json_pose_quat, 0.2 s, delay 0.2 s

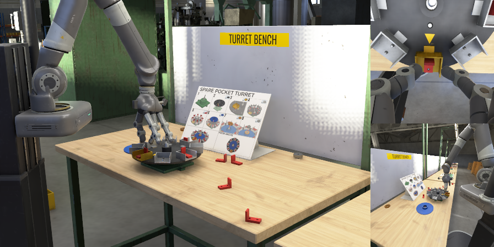R 385 118 998, -3 -10 -99, 71 -70 5, 31, tips 0 -29 176, 30 117 164, 0 26 178, -30 117 164. Base. Camera 675 -1547 1450, -8 97 -23, 100 8 -3
{"arm": {"position": [0.385, 0.118, 0.998], "rotation": [0.039, 0.921, 0.386, -0.033], "gripper": 0.031, "thumb": [0.000, -0.029, 0.176], "index": [0.030, 0.117, 0.164], "middle": [0.000, 0.026, 0.178], "ring": [-0.030, 0.117, 0.164]}, "base": [0.000, 0.000, 0.000]}

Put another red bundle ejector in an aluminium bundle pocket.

{"arm": {"position": [0.469, 0.118, 1.009], "rotation": [0.031, 0.960, 0.276, -0.036], "index": [0.030, 0.125, 0.157], "middle": [0.000, 0.025, 0.177], "ring": [-0.030, 0.125, 0.157]}}
